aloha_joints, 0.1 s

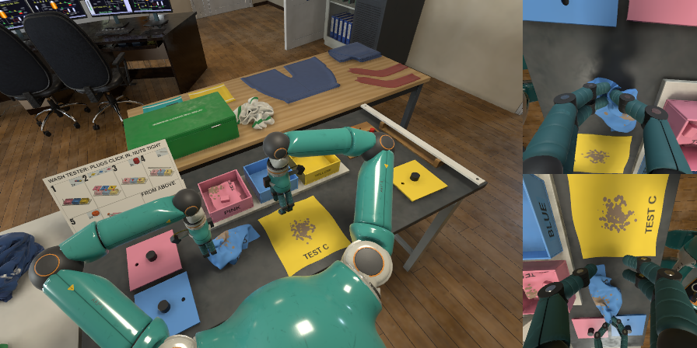R joints 133 74 -65 120 120 -102 -100, 392 -155 179, -1 1 -100, -100 -1 1, 36, tips 0 -27 146, 12 26 147, -12 26 147. L joints 138 67 -84 123 -67 85 86, 399 103 97, 0 0 -100, 100 1 0, 0, tips 0 9 144, 12 -7 145, -12 -9 145. Torso joints 336. Base. Camera -85 67 850, 66 -24 -71, -42 -90 -9
[2.401, 1.166, -1.461, 2.154, -1.174, 1.484, 1.496, 0.00, 0.000, 0.009, 0.144, 0.012, -0.007, 0.145, -0.012, -0.009, 0.145, 2.321, 1.300, -1.132, 2.093, 2.102, -1.776, -1.744, 0.29, 0.000, -0.027, 0.146, 0.012, 0.026, 0.147, -0.012, 0.026, 0.147, 0.336, 0.000, 0.000, 0.000]

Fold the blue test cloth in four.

[2.366, 1.209, -1.473, 2.191, -1.210, 1.467, 1.479, 0.00, 0.000, 0.002, 0.141, 0.012, -0.003, 0.143, -0.012, -0.005, 0.144, 2.321, 1.300, -1.132, 2.093, 2.102, -1.776, -1.744, 0.29, 0.000, -0.027, 0.146, 0.012, 0.026, 0.147, -0.012, 0.025, 0.147, 0.336, 0.000, 0.000, 0.000]
